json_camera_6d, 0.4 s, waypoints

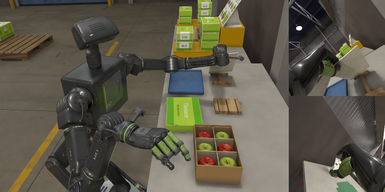R 89 172 702, 65 75 -8, 48 -49 -72, 38, tips 15 10 125, 15 83 125, 6 44 75, -10 40 66, -21 39 59. L 474 -249 1638, 15 26 95, -9 96 -25, 0, tips 16 -42 122, 21 -57 125, 4 -56 124, -12 -53 121, -28 -56 110. Base. Camera 1693, -5 -86 -50
{"right": {"position": [0.089, 0.172, 0.702], "rotation": [0.583, -0.436, 0.686, 0.484, -0.491, -0.724], "gripper": 0.038, "thumb": [0.015, 0.010, 0.125], "index": [0.015, 0.083, 0.125], "middle": [0.006, 0.044, 0.075], "ring": [-0.010, 0.040, 0.066], "little": [-0.021, 0.039, 0.059]}, "left": {"position": [0.474, -0.249, 1.638], "rotation": [0.985, 0.047, -0.169, -0.088, 0.965, -0.249], "gripper": 0.000, "thumb": [0.016, -0.042, 0.122], "index": [0.021, -0.057, 0.125], "middle": [0.004, -0.056, 0.124], "ring": [-0.012, -0.053, 0.121], "little": [-0.028, -0.056, 0.110]}, "base": [0.000, 0.000, 0.000]}

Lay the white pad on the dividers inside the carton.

{"right": {"position": [0.089, 0.172, 0.702], "rotation": [0.583, -0.436, 0.686, 0.484, -0.491, -0.724], "gripper": 0.038, "thumb": [0.015, 0.010, 0.125], "index": [0.015, 0.083, 0.126], "middle": [0.006, 0.044, 0.075], "ring": [-0.010, 0.040, 0.066], "little": [-0.021, 0.039, 0.059]}, "left": {"position": [0.466, -0.317, 1.581], "rotation": [0.966, 0.082, -0.245, -0.140, 0.963, -0.229], "gripper": 0.000, "thumb": [0.016, -0.049, 0.120], "index": [0.020, -0.047, 0.121], "middle": [0.004, -0.054, 0.124], "ring": [-0.012, -0.050, 0.120], "little": [-0.028, -0.055, 0.110]}, "base": [0.000, 0.000, 0.000]}
